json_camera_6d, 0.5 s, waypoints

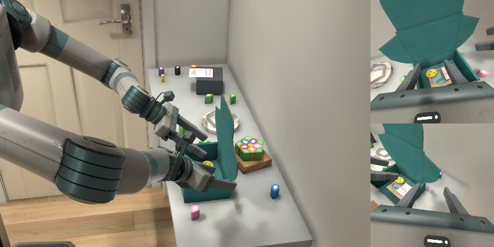R 101 154 1290, 63 22 74, 62 43 -65, 76. L 54 69 1455, 78 54 30, -8 57 -82, 76. Base. Camera 1777, 0 -83 -56
{"right": {"position": [0.101, 0.154, 1.290], "rotation": [0.466, -0.875, -0.134, 0.621, 0.431, -0.655], "gripper": 0.076}, "left": {"position": [0.054, 0.069, 1.455], "rotation": [0.619, -0.618, -0.485, -0.076, 0.568, -0.820], "gripper": 0.076}, "base": [0.000, 0.000, 0.000]}

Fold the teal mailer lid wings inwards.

{"right": {"position": [0.103, 0.150, 1.295], "rotation": [0.425, -0.905, -0.036, 0.747, 0.373, -0.551], "gripper": 0.076}, "left": {"position": [0.059, -0.024, 1.546], "rotation": [0.542, -0.446, -0.712, -0.525, 0.482, -0.701], "gripper": 0.076}, "base": [0.000, 0.000, 0.000]}
